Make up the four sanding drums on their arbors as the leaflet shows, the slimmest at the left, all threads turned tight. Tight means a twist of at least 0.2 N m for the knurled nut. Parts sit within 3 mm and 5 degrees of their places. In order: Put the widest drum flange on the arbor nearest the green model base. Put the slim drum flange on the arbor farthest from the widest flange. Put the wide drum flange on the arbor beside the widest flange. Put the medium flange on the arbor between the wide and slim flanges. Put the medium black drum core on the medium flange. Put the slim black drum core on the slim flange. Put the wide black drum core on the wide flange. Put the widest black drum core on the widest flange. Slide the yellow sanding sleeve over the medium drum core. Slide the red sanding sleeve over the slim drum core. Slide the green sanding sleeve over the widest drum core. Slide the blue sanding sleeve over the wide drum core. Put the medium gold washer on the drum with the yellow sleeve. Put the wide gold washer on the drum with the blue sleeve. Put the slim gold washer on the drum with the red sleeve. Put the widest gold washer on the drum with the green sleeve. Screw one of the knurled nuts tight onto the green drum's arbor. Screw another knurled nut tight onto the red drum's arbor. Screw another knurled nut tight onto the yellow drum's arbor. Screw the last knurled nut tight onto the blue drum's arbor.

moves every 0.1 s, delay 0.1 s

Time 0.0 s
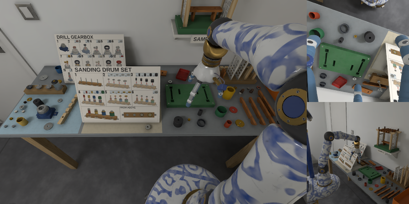C552 R549616354500600499402500520142t500418647i571541647m429541647e552535276

hold
R500497500
R500491500e500491500
R500483500e500482500
R500476500e500477500
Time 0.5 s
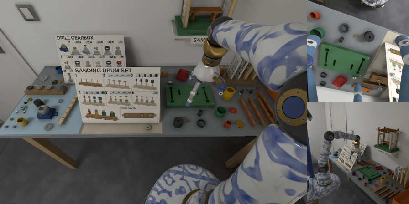C552 R549616355500600499402500520142t500418647i571541647m429541647e552535275

R500472500e500477499
R500475500e500478499
R500477500e500478500
R500479500e500478500
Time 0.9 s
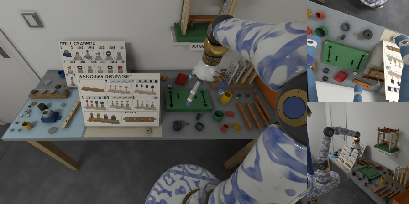C552 R549614355500600499402500520142t500418647i571541647m429541647e552535275

R500481500e500478501
R500489500e501483501
hold
hold
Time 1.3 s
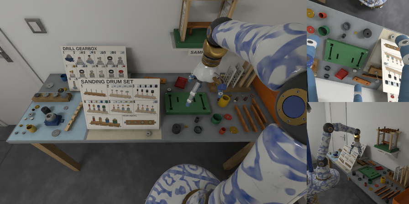C552 R549616355500600499402500520142t500418647i571541647m429541647e552536276

hold
hold
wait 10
B500501500
B501505501
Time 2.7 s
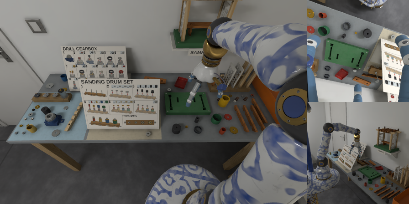C552 R549616355500600499402500520142t500418647i571541647m429541647e552536276

B503510502
R499500500 B504516503
B506522504
B507527505
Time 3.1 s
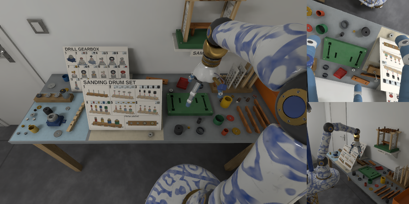C552 R549616354500600499402500520142t500418647i571541647m429541647e550536276

B508533506
B509538506
B511542507
B512546508
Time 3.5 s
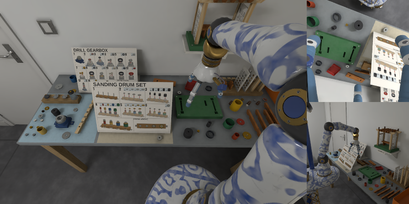C552 R549616354500600499402500520142t500418647i571541647m429541647e550535277

B512551509
B513554510
B514557510
B515559510
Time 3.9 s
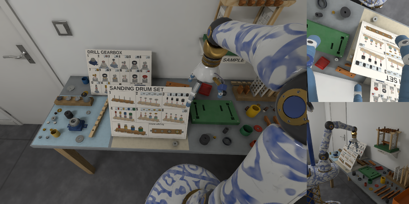C552 R549616354500600499402500520142t500418647i571541647m429541647e549535277

B515562511
B515564511
B516565511
B517566512
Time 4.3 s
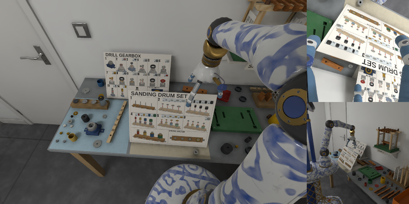C552 R549616354500600499402500520142t500418647i571541647m429541647e549535277

B516566512
B516566511
B516565511
B516564511
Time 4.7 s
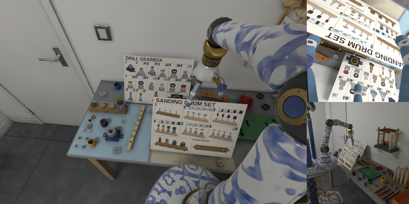C552 R549616355500600499402500520142t500418647i571541647m429541647e548536278

B515561511
R502499499 B515560511
B514557510
B513553509
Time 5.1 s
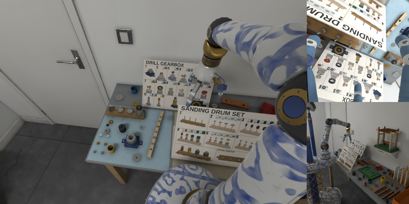C552 R549616354500600499402500520142t500418647i571541647m429541647e549535277

B512549509
B511546508
B510542507
B509537506
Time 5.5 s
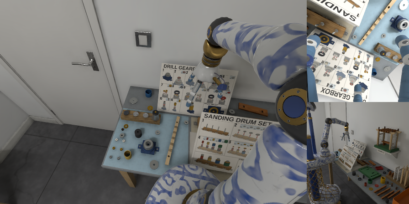C552 R549616354500600499402500520142t500418647i571541647m429541647e550535276

B508532506
B507527505
B506521504
B504516503
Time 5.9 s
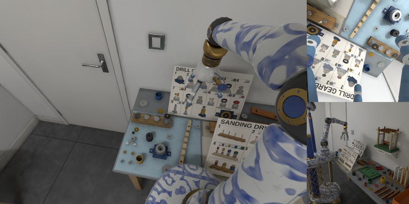C552 R549616354500600499402500520142t500418647i571541647m429541647e551535276

B502510502
hold
hold
hold
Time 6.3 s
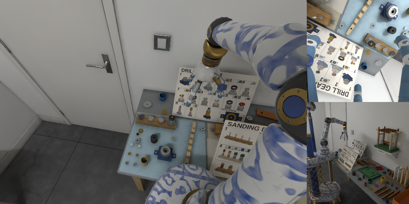C552 R549616355500600499402500520142t500418647i571541647m429541647e552535276

R492507506500504500500t500505500i496498500m504498500
R483515513500508500500t500510500i491495500m509495500
R474524520500512500500t500511500i490494500m510494500
R469530524500515500500t500510500i491495500m509495500
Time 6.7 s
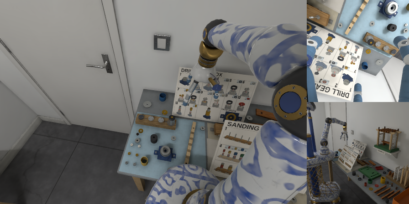C552 R545620358500600499404500527133t500426647i564537647m436537647e553538282

R465532527501517500500t500507500i491495500m509495500
R464533528501518500500t500506500i491495500m509495500
R464533528501518501500t500505500i491495500m509495500
R464533527501517501500t500506500i491495500m509495500
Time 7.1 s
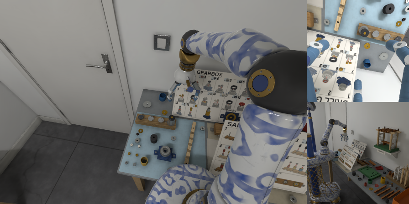C552 R530634369500600498414501550109t500436647i553531647m447531647e551545298

R464533528502517500500t500507500i491494500m509494500
R463533528502517500500t500508500i491494500m509494500
R464533527501517501500t500508500i490494498m510494498
R464533527501518501500t500508500i493496498m507496498
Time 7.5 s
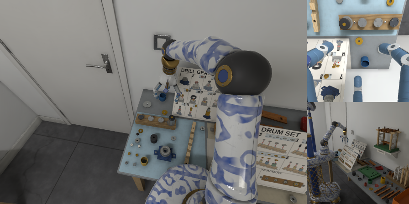C552 R515648380500600499429501570087t500444647i543524647m457524647e543557313

R465533527502518500500t500508500i496498498m504498498
R464533527502517500500t500508500i497499498m503499498
R465533528501517500500t500501499i496498499m504498499
R467530526501516500500t500509498i487493495m513493495
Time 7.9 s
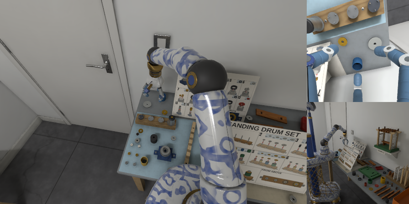C552 R500662392500600499449501586070t500454647i536521644m464521644e531573325

R472525521502513501500t500505497i500500499m500500499
R480518515502509501500t500508499i495497498m505497498
R490509508501505501500t500500498i506503501m494504501
R497503503501502500500
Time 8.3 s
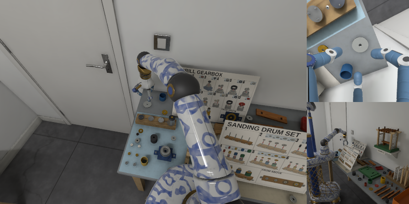C552 R490671399500600499464501593057t500461645i530518642m470518642e523586330

Ri505503501m495503501
hold
hold
hold
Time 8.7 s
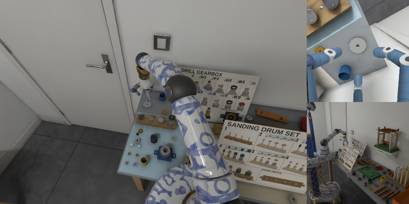C552 R489672400500600500465500594066t500459643i535520643m465521643e523586329

R500499501
hold
hold
hold
R502511502
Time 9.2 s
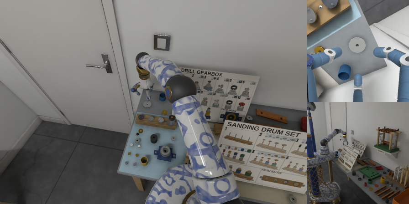C552 R489671400500600500465500594066t500459643i535520643m465521643e523586329

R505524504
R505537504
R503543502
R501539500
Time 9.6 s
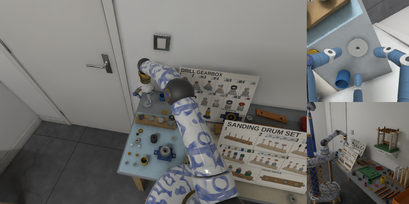C552 R491685401500600500465500594066t500459643i535521643m465521643e523594332

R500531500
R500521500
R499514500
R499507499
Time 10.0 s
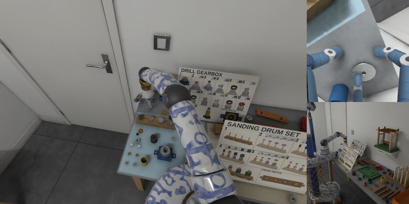C552 R491694402500600501465500594065t500459643i535521643m465520642e522600334

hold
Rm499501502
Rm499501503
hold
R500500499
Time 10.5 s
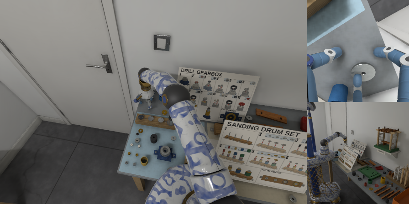C552 R491695402501600502465499594066t500459643i535521643m465519641e522599334

R500493498m499502504
R500481499m499502503
R500469499m500501500
R501461500m501499499
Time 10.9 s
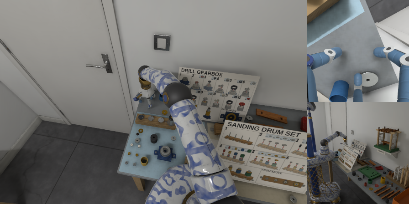C552 R491687401500600501465499594067t500459643i535521643m464521645e523595332

R501461500m501499498
R500465499
R500472499
R500484500
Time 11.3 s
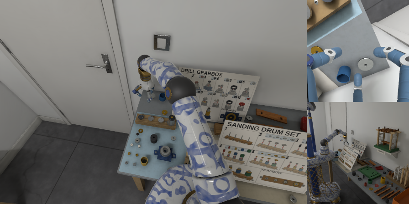C552 R491673401500600500465500594066t500459643i535521643m465520643e524587330

hold
hold
hold
hold
R505500491500501500500
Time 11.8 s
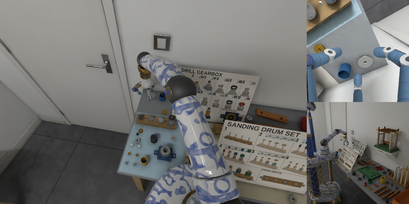C552 R491672401500600500465500594066t500459643i535521643m465520643e524587330

R511500480500502500500
R518499468500503500500
R522499460500504500500
R523499457500504500500
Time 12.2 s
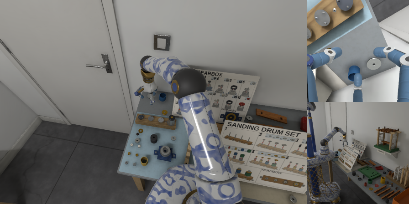C552 R498672389500600501469499595066t500459643i535521643m465521643e529572323

R522499459500504500500
R517500467499503500500
R513500476499502500500
R507500488
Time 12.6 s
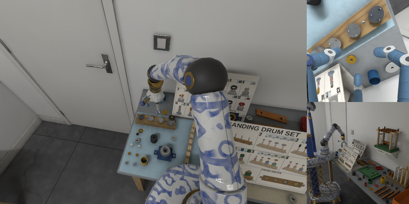C552 R505672375500600502473498596066t500459643i535521643m465521643e533560315

hold
hold
hold
hold
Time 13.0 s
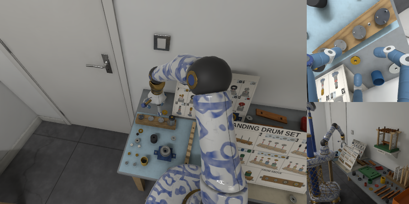C552 R506672374500600501473499596066t500459643i535521643m465521643e534560315

B499503500
B496506500
B493510500
B491514500
B488519500
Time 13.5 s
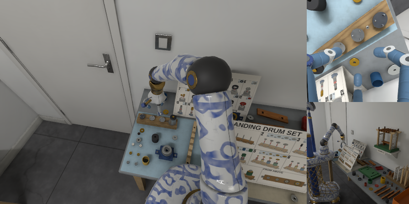C552 R506672374500600501473499596066t500459643i535521643m465521643e532560315

B486523500
B484526500
B482529500
B479532500
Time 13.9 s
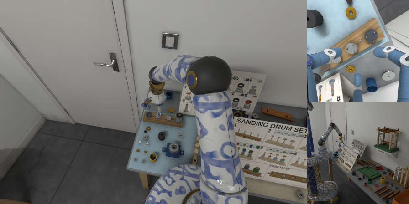C552 R506672374500600501473499596066t500459643i535521643m465521643e532560314

B478535500
B477536500
B477537500
B476539500
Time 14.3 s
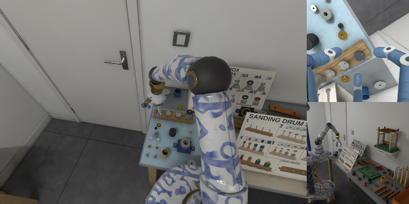C552 R506672374500600501473499596066t500459643i535521643m465521643e531560314

B475539500
B475538500
B476539500
B478537500
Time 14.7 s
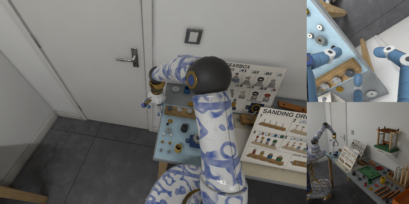C552 R506672374500600501473499596066t500459643i535521643m465521643e532560315

B478535500
B479532500
B481530500
B483528500
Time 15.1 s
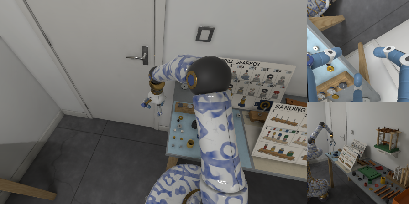C552 R506672374500600501473499596066t500459643i535521643m465520643e532560315

B485524500
B487520500
B489516500
B492512500
